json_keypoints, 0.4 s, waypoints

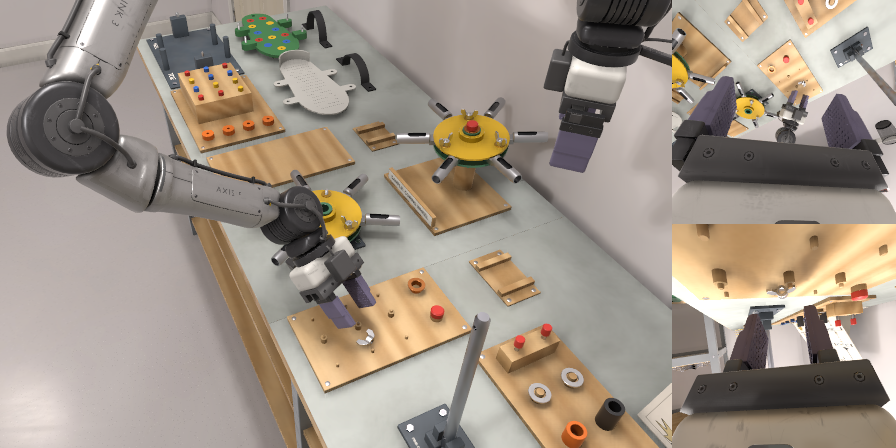R 403 -301 65, 71 4 -70, -6 100 -1, 41. L 579 -120 374, 0 0 -100, 36 -93 0, 94. Base. Camera 754 -727 756, -49 54 -68, 74 68 0
{"right": {"points": [318.0, -305.7, 149.2, 404.8, -331.9, 64.8, 401.4, -270.9, 64.5]}, "left": {"points": [579.1, -119.4, 494.5, 599.4, -173.1, 374.6, 559.0, -66.6, 374.3]}, "base": [0.0, 0.0, 0.000]}

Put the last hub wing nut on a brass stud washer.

{"right": {"points": [348.7, -304.2, 117.3, 435.4, -330.5, 32.9, 431.9, -269.5, 32.4]}, "left": {"points": [578.8, -119.6, 494.6, 599.1, -173.2, 374.8, 558.6, -66.7, 374.4]}}
